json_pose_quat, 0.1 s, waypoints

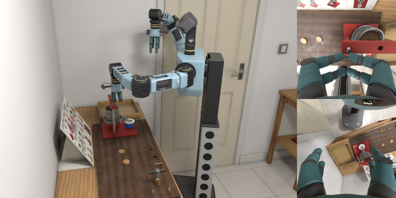R 281 -131 526, 0 0 -100, 0 100 0, 112, tips 19 -66 131, 19 66 131, -19 66 131, -19 -66 131. L 475 164 251, 0 0 -100, 34 -94 0, 5, tips 19 9 110, 19 -11 110, -19 -7 108, -19 7 108. Base. Camera 87 1698 967, 11 -91 -40, -99 -13 1
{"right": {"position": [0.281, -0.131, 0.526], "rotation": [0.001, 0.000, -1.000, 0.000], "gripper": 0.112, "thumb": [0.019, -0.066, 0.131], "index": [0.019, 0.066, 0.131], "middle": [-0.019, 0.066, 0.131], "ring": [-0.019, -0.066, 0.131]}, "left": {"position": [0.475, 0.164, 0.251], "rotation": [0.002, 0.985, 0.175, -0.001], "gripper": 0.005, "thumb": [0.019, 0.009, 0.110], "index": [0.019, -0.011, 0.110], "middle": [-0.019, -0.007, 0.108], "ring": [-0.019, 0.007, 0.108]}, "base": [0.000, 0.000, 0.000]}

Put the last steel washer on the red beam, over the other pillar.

{"right": {"position": [0.280, -0.130, 0.526], "rotation": [0.000, 0.000, -1.000, 0.000]}, "left": {"position": [0.480, 0.158, 0.243], "rotation": [0.001, 0.983, 0.182, -0.002], "gripper": 0.000, "thumb": [0.019, 0.006, 0.108], "index": [0.019, -0.007, 0.108], "middle": [-0.019, -0.006, 0.108]}}
